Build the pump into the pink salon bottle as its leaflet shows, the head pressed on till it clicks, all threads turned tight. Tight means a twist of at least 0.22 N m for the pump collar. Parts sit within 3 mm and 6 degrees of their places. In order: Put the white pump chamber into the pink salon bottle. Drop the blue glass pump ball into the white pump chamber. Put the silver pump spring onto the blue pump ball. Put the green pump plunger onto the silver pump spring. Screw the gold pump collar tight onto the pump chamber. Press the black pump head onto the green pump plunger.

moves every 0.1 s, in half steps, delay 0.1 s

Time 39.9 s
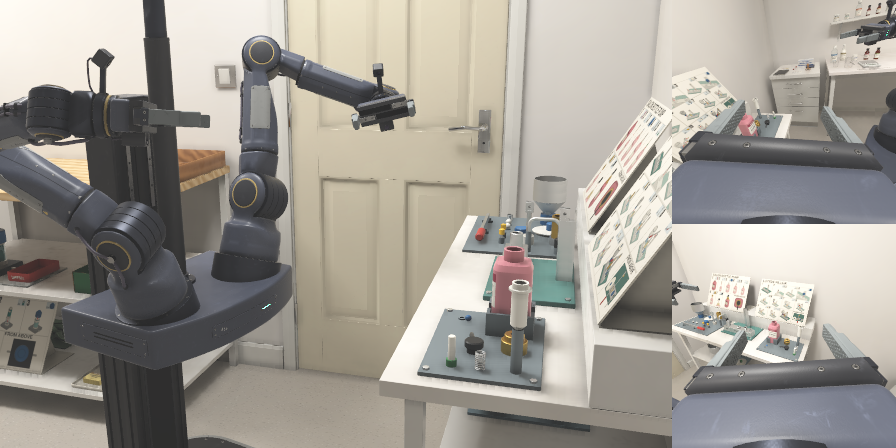C515 R448529524600507505506486401110e330541569 L524541625494507400403522507110e454510685

hold
B505502505
B516506518
B530511533
B542516546
B548518553
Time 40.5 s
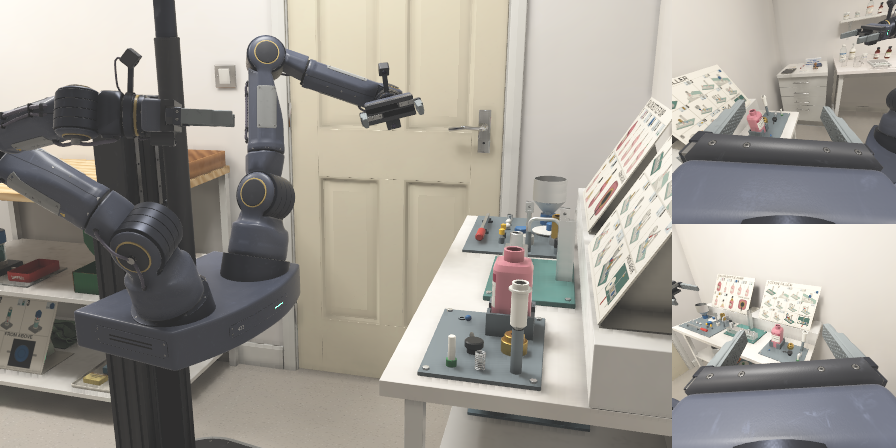C515 R463529525599507512513486402110e340541563 L532541631502507400403523500110e458510686

B547518552
B541516546
B532512535
B518506520
hold
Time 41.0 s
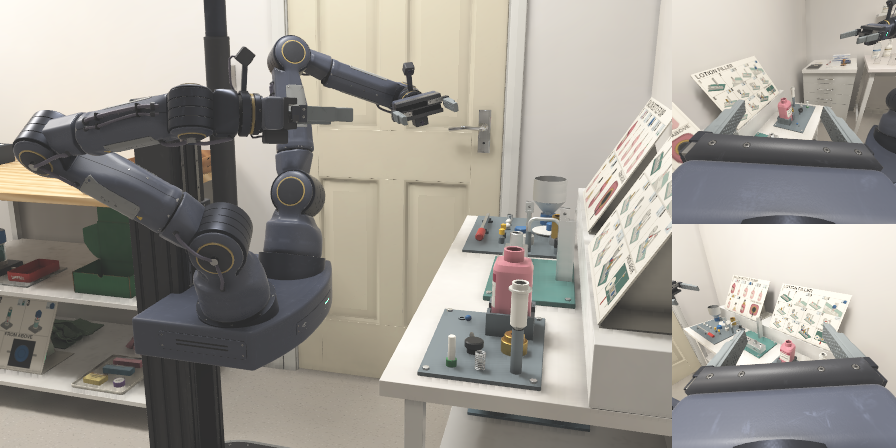C515 R503529531596507529529486405110e375541548 L553541647518507402404522484110e469510689

hold
hold
hold
hold
hold
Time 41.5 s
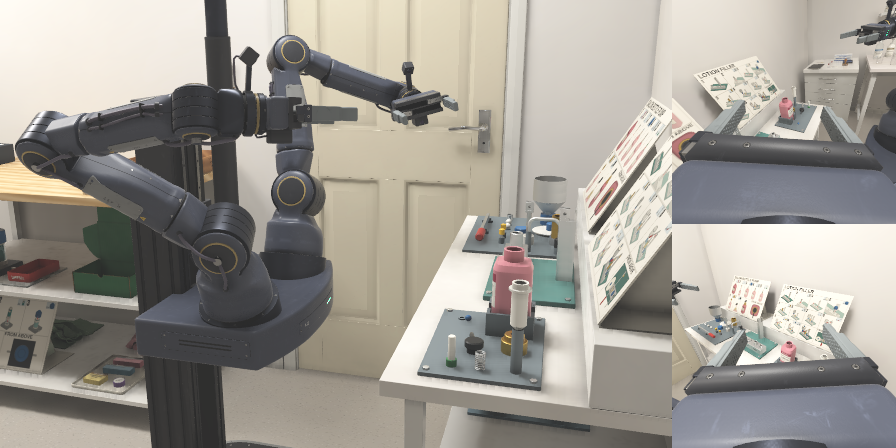C515 R502529531595507529530486406110e377541547 L553541647518507402404522484110e470510689

hold
R502498500
R508492498498502498500
R518482496495506497500e512482506
R529472492495510495500e521470510
R543464488492514492500e529462510
R556456485490516490500e539452510
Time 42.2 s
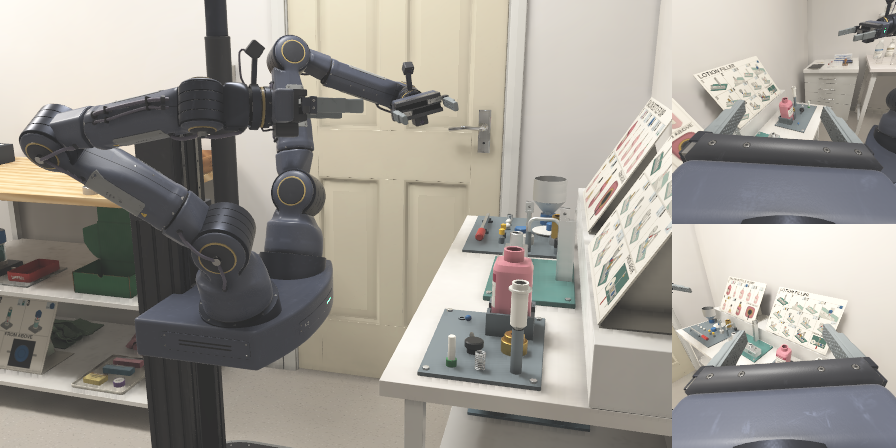C515 R506526530597506525525483405110e380537548 L553541647518507402404522484110e470510689

R567452481490520490500e551444509
R579454476490522492500e561440505
R588462474490526494500e570440501
R597474468493528495500e579442497
R602490461496528499500e588448489
